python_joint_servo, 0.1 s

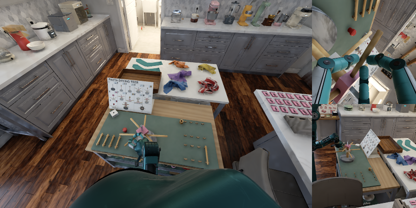R joints 36 -14 130 14 -100 -42, 408 -98 211, 86 13 -49, 48 11 87, 16, tips 0 -19 151, 12 7 150, -13 7 150. Torso joints 736. Base. Head -35 50. Camera 93 -44 897, 53 -37 -77, -57 -82 0
arm.servo_j([0.636, -0.238, 2.272, 0.238, -1.754, -0.739])
arm.gripper.move(0.016)
arm.move_thumb(0.000, -0.019, 0.151)
arm.move_index(0.012, 0.007, 0.150)
arm.move_middle(-0.013, 0.007, 0.150)
torso.move(0.736)
base.move(0.000, 0.000, 0.000)
head.move(-0.612, 0.875)

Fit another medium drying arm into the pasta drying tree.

arm.servo_j([0.634, -0.251, 2.287, 0.237, -1.756, -0.736])
arm.gripper.move(0.032)
arm.move_thumb(0.000, -0.023, 0.153)
arm.move_index(0.020, 0.012, 0.152)
arm.move_middle(-0.023, 0.013, 0.153)
